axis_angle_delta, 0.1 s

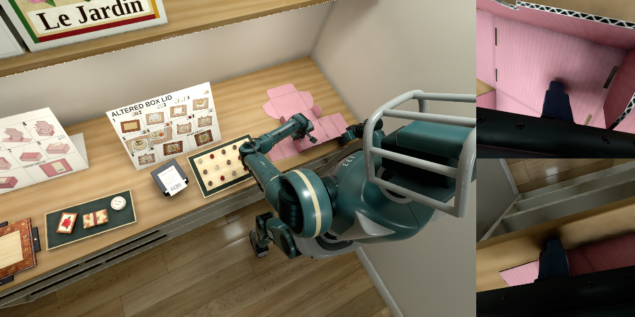R 363 -291 21, 15 14 -98, -16 98 11, 0. L 436 -98 17, 8 -42 -91, -15 89 -42, 0. Base. Camera -33 469 1063, 36 -18 -91, -25 -96 9

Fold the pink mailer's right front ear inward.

right position: 3.5 0.5 0.0; rotation: -0.16 0.97 0.16 6.1; gripper: 0.0
left position: -0.1 0.1 -0.6; rotation: 0.81 0.58 0.08 0.6
base: 0.0 0.0 0.0
